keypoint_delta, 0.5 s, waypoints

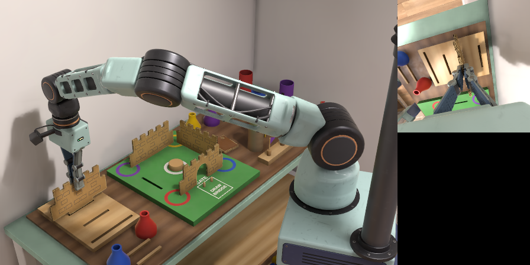R -335 875 1148, 0 100 0, -75 0 66, 5. Base. Camera 986, -1 54 84, 100 2 0

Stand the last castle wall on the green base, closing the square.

R558450529506499516503500491
